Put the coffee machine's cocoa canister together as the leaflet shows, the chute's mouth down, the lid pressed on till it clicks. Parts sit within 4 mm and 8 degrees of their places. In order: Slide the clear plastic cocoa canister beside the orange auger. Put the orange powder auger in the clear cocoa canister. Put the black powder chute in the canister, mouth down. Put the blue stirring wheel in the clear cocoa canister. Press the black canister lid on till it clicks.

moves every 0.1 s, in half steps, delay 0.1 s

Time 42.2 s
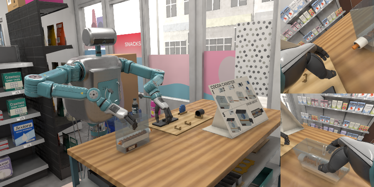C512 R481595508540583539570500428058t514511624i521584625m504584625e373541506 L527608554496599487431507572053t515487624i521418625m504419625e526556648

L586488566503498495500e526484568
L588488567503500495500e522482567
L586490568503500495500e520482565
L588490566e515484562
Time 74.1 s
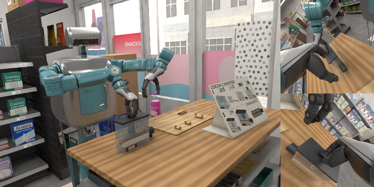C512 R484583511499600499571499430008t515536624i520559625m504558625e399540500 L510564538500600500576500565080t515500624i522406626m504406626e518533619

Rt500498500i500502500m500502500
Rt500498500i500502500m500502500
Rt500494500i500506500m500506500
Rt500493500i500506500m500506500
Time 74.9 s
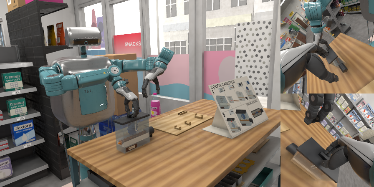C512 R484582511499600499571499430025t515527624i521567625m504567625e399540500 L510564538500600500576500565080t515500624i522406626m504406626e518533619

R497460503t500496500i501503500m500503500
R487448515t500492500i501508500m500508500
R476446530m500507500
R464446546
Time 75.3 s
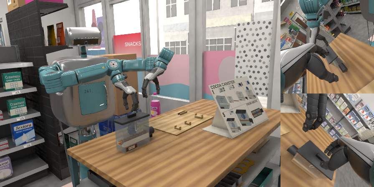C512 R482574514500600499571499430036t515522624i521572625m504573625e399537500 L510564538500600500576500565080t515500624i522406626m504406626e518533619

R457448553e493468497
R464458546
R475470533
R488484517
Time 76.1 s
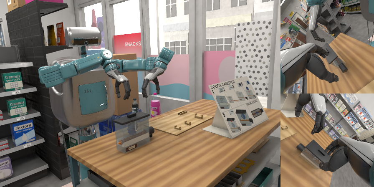C512 R473563525500600498571499430042t515519624i522575625m504575625e398530500 L510564538500600500576500565080t515500624i522406626m504406626e518533619

hold
hold
hold
hold
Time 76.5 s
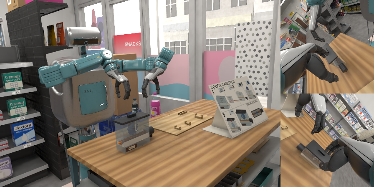C512 R473563525499600498571499430042t515519624i522575625m504575625e398530500 L510564538500600500576500565080t515500624i522406626m504406626e518533619

hold
hold
hold
hold
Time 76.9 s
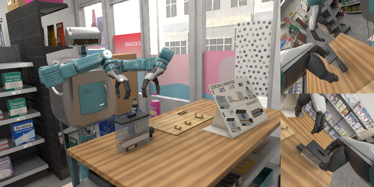C512 R473563525499600498571499430042t515519624i522575625m504575625e398530500 L510564538500600500576500565080t515500624i522406626m504406626e518533619

done
